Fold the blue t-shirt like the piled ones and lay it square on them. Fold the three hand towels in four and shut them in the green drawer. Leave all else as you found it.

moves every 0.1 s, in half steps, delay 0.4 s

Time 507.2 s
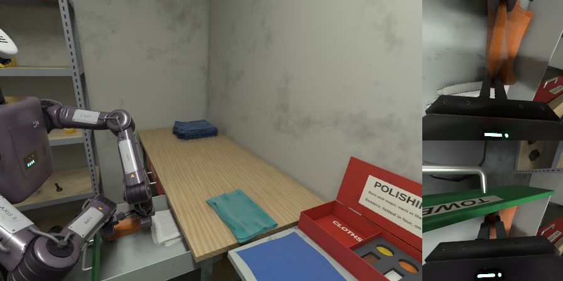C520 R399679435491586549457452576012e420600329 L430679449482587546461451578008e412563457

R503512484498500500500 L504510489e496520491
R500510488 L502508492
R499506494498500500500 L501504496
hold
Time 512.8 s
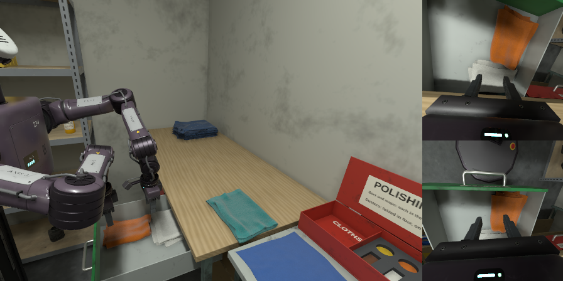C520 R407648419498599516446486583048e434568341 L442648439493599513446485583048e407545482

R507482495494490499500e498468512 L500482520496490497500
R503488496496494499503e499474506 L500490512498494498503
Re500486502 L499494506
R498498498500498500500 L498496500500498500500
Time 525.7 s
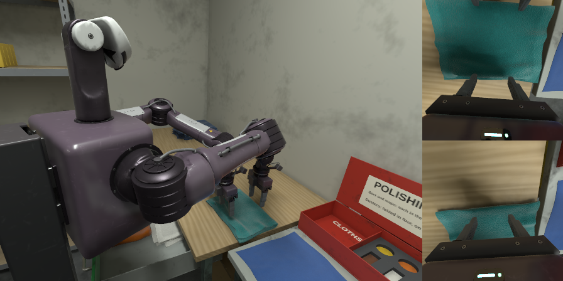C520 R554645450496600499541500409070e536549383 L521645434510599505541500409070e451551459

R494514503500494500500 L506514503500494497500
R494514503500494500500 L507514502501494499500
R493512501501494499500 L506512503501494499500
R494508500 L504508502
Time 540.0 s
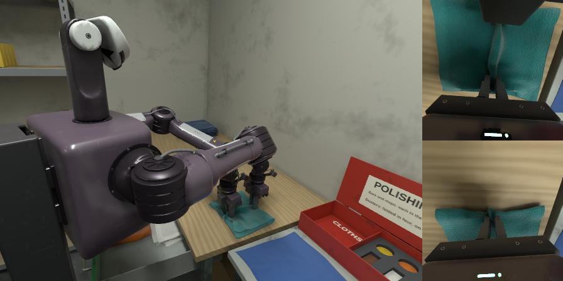C520 R552655452498600498549500413011e532555387 L526655437513599507549500413011e453558456

R497508497499500501495
hold
hold
hold
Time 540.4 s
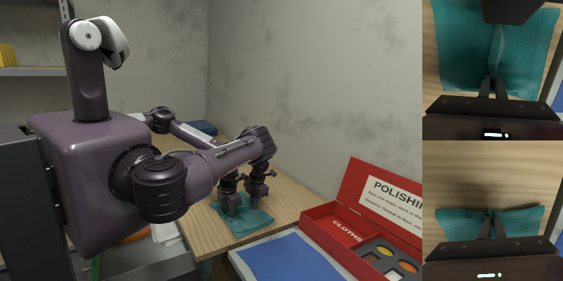C520 R552655452498600499549500413009e533555386 L526655437513599507549500413011e453558456

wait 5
L496508496
R499504496 L496506496
R497500497e501512501 L497500497
R497494497501500501500e504512499 L496496496
R499486496 L496488496
R499482496 L496480496
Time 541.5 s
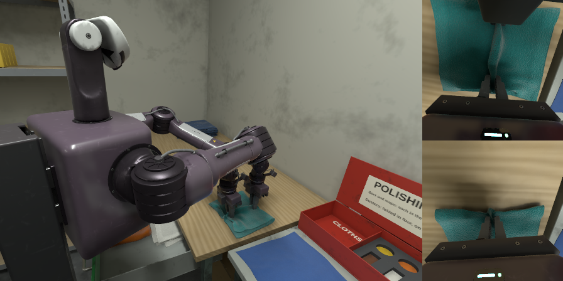C520 R552655452498600498549499413009e532556387 L526655437513599508549500413011e453558456

R496478496 L494476497499498501500
R497470497 L494472500
R497468497 L494470500
R496466498 L494468497
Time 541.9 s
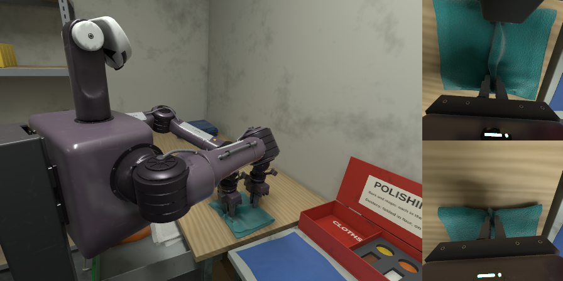C520 R552654452497600498549500413008e534556386 L526654437512599507549500413011e453557457

R497466497 L496466496
R496464496 L494464497499500499500
R496458493499500499500 L495460494
R496452490e496470498 L493456490497500497500
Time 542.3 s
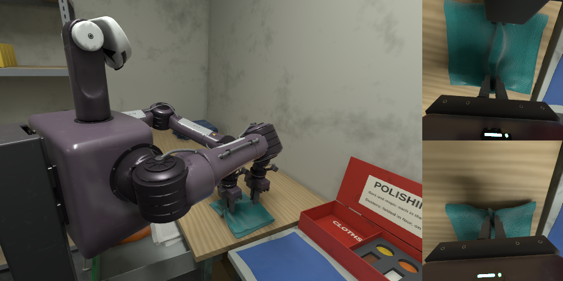C520 R552648451497600498549500413008e535552384 L526647437512599507549500413011e452555457

R493452487499500499500 L492454488
R494456484497500497500 L493454487499500499500e496478501
R494464484497500497500 L494464484497500500500e497482500
R495470483497502497500 L492472483496500498500e496486501
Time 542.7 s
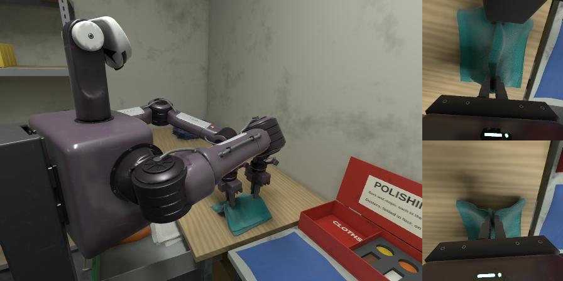C520 R552639451497600498549500413008e535547383 L525639436513599506549499413011e451551459

R495478480497502497500 L492478483497502497500
R494480479496502496500 L491480478497502497500
R493482471496502496500 L491482473494502497500
R492482467497502497500e505480482 L490486468494502497500
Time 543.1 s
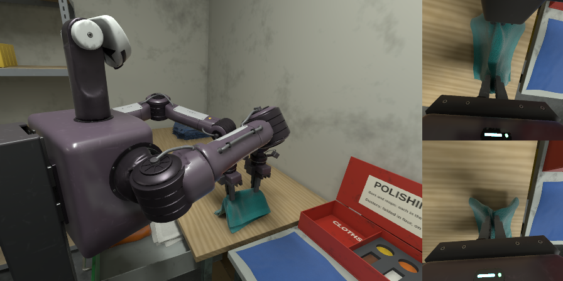C520 R551631448499600496549497413008e536540380 L524631433515599504549497413011e449546460

R493484463497502497500 L490486463494502497500
R495486459496502496500 L492486461496502498500
R495488456496502496500e507480475 L492488459496504498495
R493490454496502496500e504474475 L489490456497504497495
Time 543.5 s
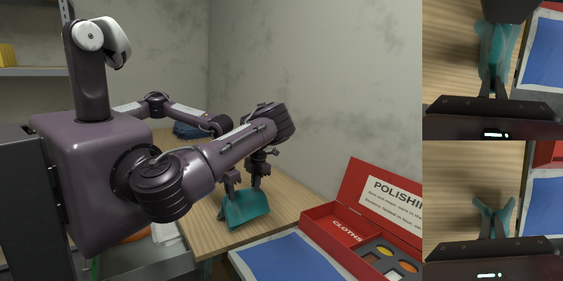C520 R550627442502600494548494413008e538537376 L523627428517598501547493412010e448544461

R492492453496502496500e505480473 L489494456497502497495
R493494454e508488473 L489494458496502498500
R493496460497502497500 L490496463496502498500
R494496467 L493498469496502498500
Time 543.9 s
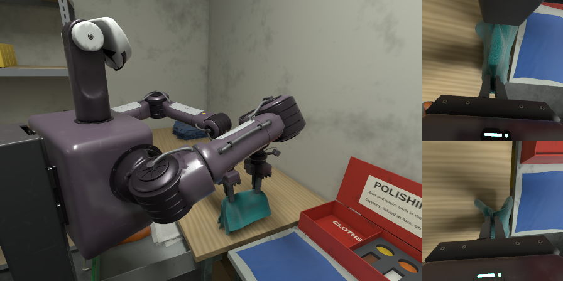C520 R549624434504600491547491412007e540532370 L522624419519598498545490411009e448544460

R495498477497502497500 L493500477
R498498486 L493498487
L495498494499500499500
hold
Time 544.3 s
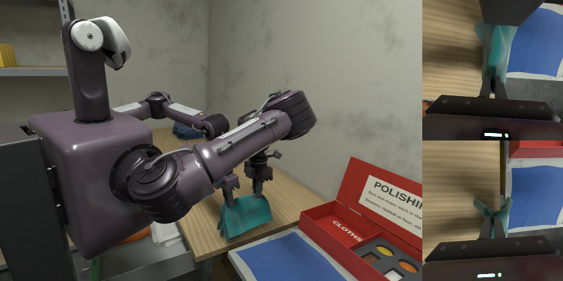C520 R548623424506599490545488412007e542528362 L521623410521598496543487411009e450544459

hold
hold
R499498499
hold
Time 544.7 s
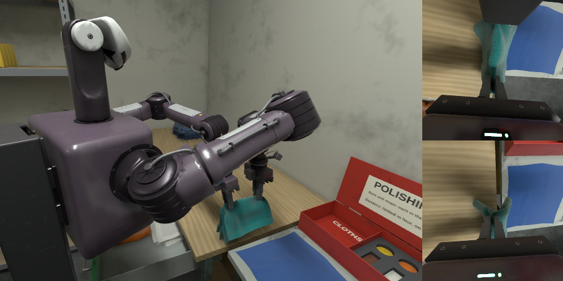C520 R548623422506599489545487412007e543528360 L520623408521598495542486411009e450545458

hold
hold
hold
B499501500
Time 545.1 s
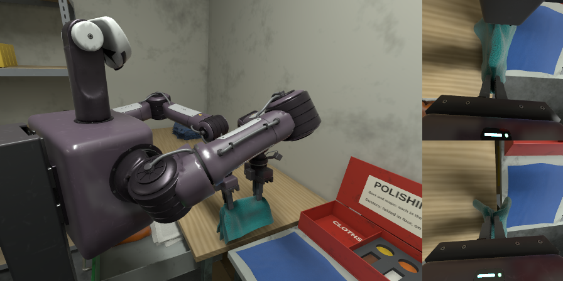C520 R548623422506599489545487412007e543528360 L520623408521598495542486411009e450545458

B495505500
B487513499
B479522498
B471530497
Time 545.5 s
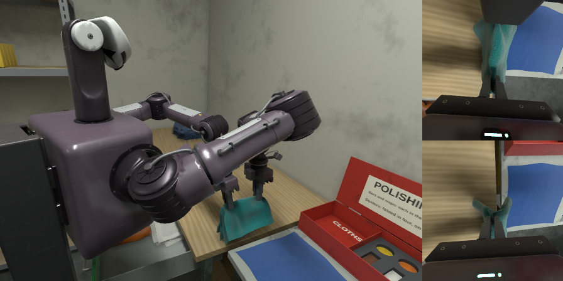C520 R548623422506599489545487412007e543528360 L520623408521598495542486411009e450545458

B465537497
B460542497
B458544496
B456546496
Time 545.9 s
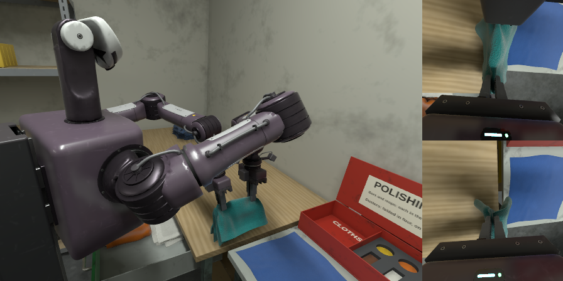C520 R540623421506599489544487411007e536528359 L512624407521598495542486410009e443545458

B456547496
R500500500 B457545496
B460542496
B463538496
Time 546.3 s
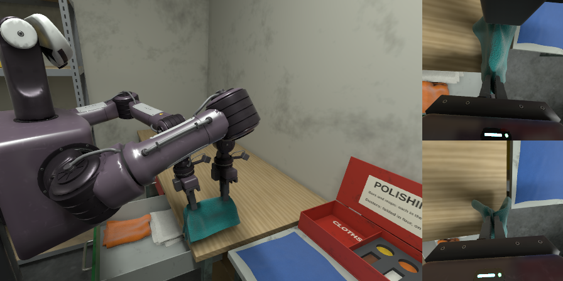C520 R513623419507599489544487411007e511527357 L486623405522598495541486410009e420545457

B469532497
B476525498
B483518499
B491509499
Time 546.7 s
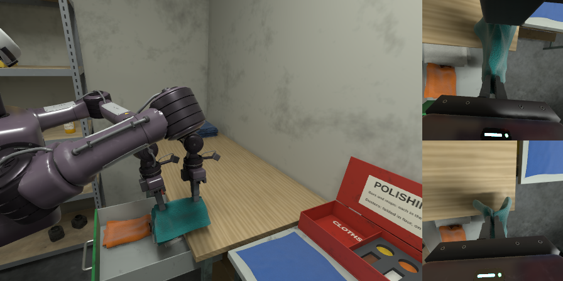C520 R487623417506599489542487410007e484528355 L459623404522597495540486409009e394545456

hold
hold
R501500496500500500500 B500500500
hold
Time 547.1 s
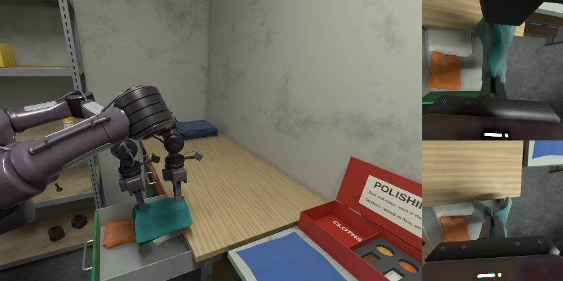C520 R473623416506599488542487410007e468528355 L445623403522597494540486409009e378545456

R492494500
hold
R499498499 L497498497
R500500489 L500500489
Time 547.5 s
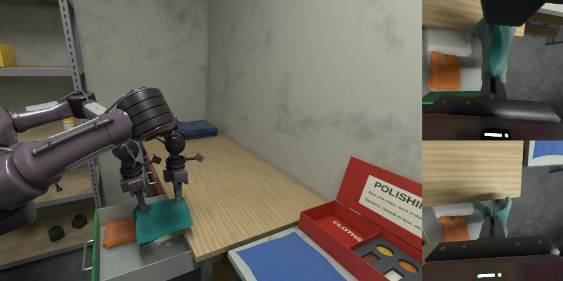C520 R474624416506599488542487410007e467528354 L447624403521598494540486409009e378545456

R499502476499500499500 L497500477499500499500
R496502462494500497500 L496500462494500497500
R492502449493502496500 L493502448493502496500
R491506442493502496500 L492506441493502496500
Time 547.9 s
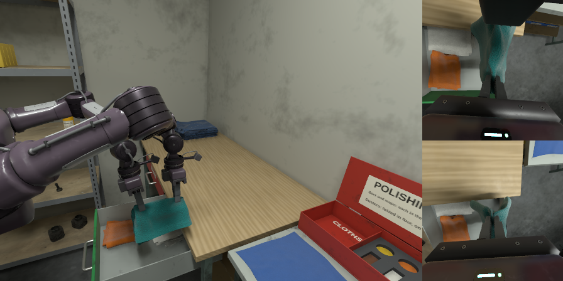C520 R473623415506599488542487410007e467528354 L446623403521598494540486409009e377545455

R494508436492500494500 L492510438492502497500
R494510436490500496500 L494512439492502497500
R491514442490500496500e503498480 L493514442492500497500
R489516446492500494500e497490489 L491514445492500497500
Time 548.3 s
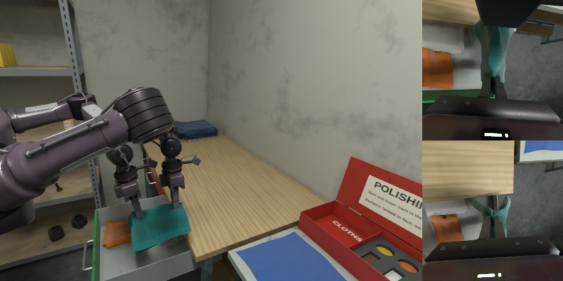C520 R473624406508599485542483411007e468527349 L446624394523597491538482409009e379546453

R488516450492500494500e494486494 L488516450492502494500
R486516455492500497500e497494497 L486516455492502494500e506540494
R485516459490502496500 L485518459490502496500e504546499
R485520462489502494500e501506507 L486520463489502497500e499540501
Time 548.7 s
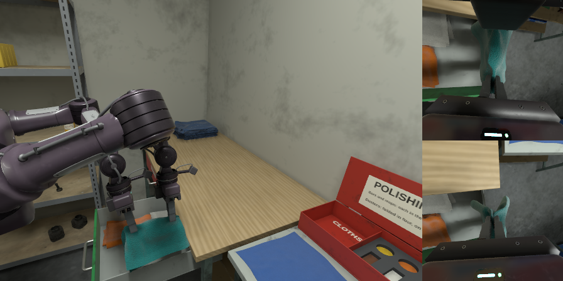C520 R472627393511597479541476412007e470527342 L445627380525596486537477410009e383550449

R485522464489500494500e503510517 L486522466487502496500e496538504
R485526467489500494500 L485526467487502493500e490554510
R486528469486500494500 L483530469487502493500e486566511
R485532470486500494500 L482532470486502494500e483572505
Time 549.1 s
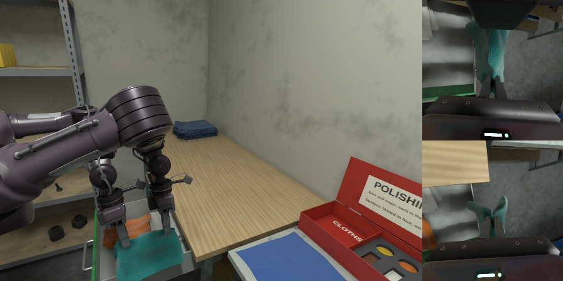C520 R470631383514595473540470413007e469526340 L442631370528594479535470411009e385557447

R485532476487500493500 L485532476487502496500e479566510
R486532480489500494500 L486532480489502494500e480550508
R487528484490500496500 L487528484492500494500
R489520489494500497500 L489520489493500496500
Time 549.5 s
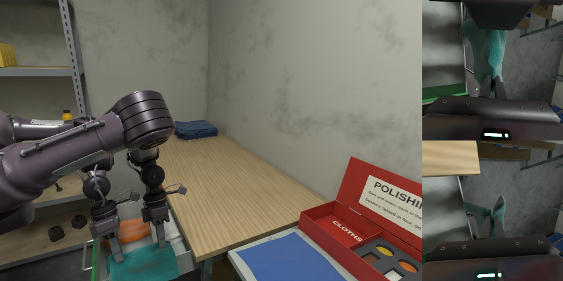C520 R467638376518592464538460417007e470528344 L440638363531590471532461414008e383568448

R493510493497500497500 L492510491
L494504497497500500500
hold
hold
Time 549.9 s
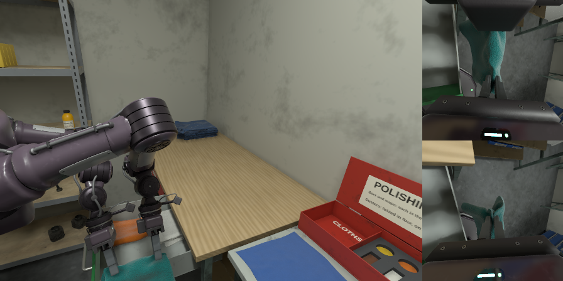C520 R465645372521588458537453420007e470533351 L438644359534587464530454417008e380579449

hold
hold
R499498501
R497498503
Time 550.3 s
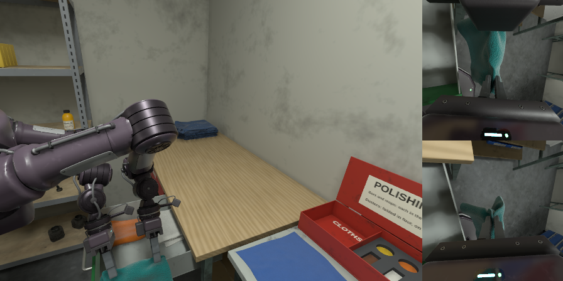C520 R464646371522588457537452420007e470534352 L437646359534586463530453417008e379581450

hold
L497498500
hold
hold
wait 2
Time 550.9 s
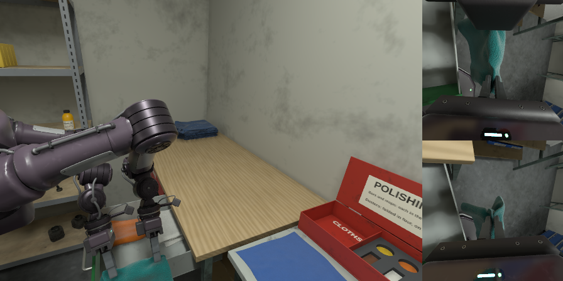C520 R464645372522588457537452420007e470534353 L437646359534586463530453417008e379581450

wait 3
R499500499499500499500 L497500500
R497502500 L497502500
R497506500496500499500 L497506500496502499500
R497508500 L496508499
R496510501 L494510500496500499500
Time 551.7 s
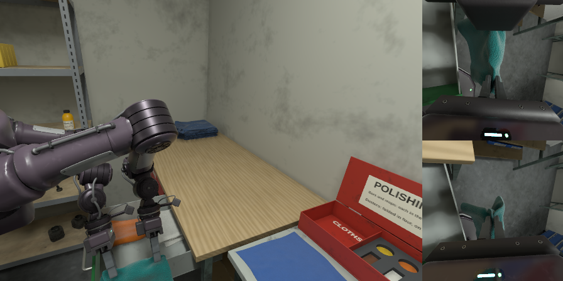C520 R464646372522588457537452420007e470534353 L437646359534586463530453417008e379581450

R496512501497500497500 L494510503497500497500
R494512503 L494512503497500497500
R493510504496500499500 L491512506496502499500
R491508508496500499500 L491510508496502499500
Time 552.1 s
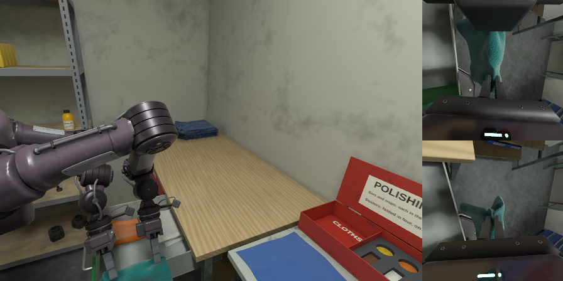C520 R464647372522587456537451421007e469535355 L437647359534586462529452418008e378582451

R490508513496500496500 L490508513496500499500
R488508520 L486506520494500497500
R484506527496500499500 L484506527
R483504531496500499500e477500545 L483506531496502499500
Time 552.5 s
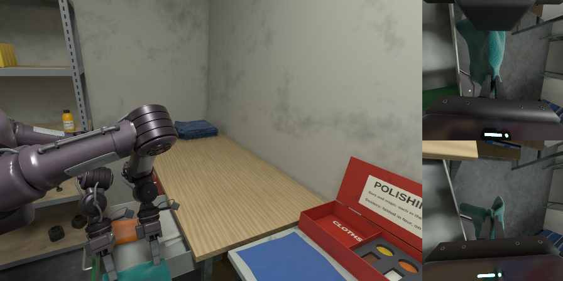C520 R463650372523586454536449422007e469538358 L436650360535585460528450418008e375584452

R483504534497500497500e468492551 L481504532496502499500
R483504534e473500544 L481504532
R483502531e480508534 L481504530
R484504530e483510528 L483504528
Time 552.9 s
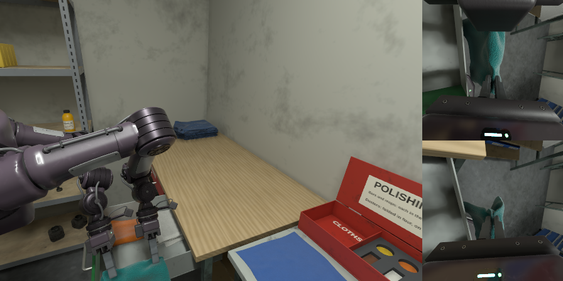C520 R461652376524584452535446423007e467540365 L434652364536583458527447420008e370586457

R484504530 L484504530
R484504530 L484504530e474492522
R484504530 L484506530
R487510527 L486510528500500500500
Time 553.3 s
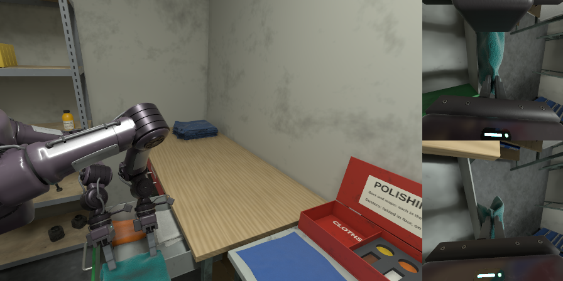C520 R458653384525584451535445424007e461540373 L430653371536582456526446420008e364585463

R488514525500500500500 L486514525
R487520524501500501500 L487520524501500501500
R487524524503500500500 L487526524
R488528523503500500500 L487530524501498501500
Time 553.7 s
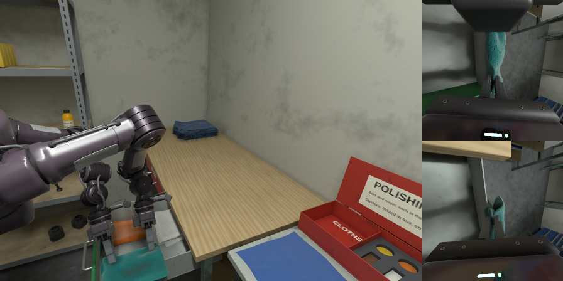C520 R454655390525584451535445424007e457542379 L427654378536582456526446420008e358584467

R488528523503500500500 L487530521503498500500
R488528520503500500500 L488528520503500500500
R490526518503500500500 L490526518501500501500
R491526517503500500500 L490526518501500501500e493498504
